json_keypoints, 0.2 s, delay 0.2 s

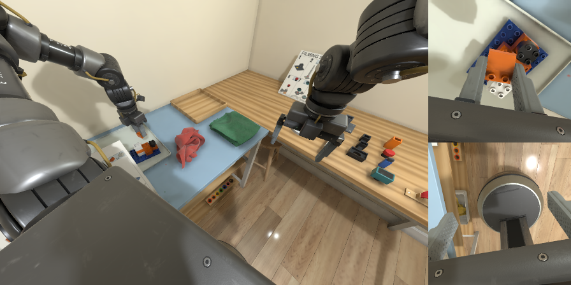R 456 -12 263, 0 0 -100, 0 -100 0, 110. L 340 593 103, 0 0 -100, 5 -100 0, 30. Base. Camera 117 43 570, 57 36 -74, 54 -84 0
{"right": {"points": [456.5, -11.7, 382.7, 456.4, 53.3, 262.7, 456.4, -76.7, 262.8]}, "left": {"points": [340.2, 593.1, 223.2, 341.1, 568.3, 103.1, 338.6, 618.6, 103.3]}, "base": [0.0, 0.0, 0.000]}

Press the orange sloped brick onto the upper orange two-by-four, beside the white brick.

{"right": {"points": [456.5, -11.8, 382.7, 456.4, 53.2, 262.7, 456.5, -76.8, 262.7]}, "left": {"points": [321.5, 568.3, 220.3, 317.5, 558.2, 100.4, 325.0, 577.0, 100.3]}}
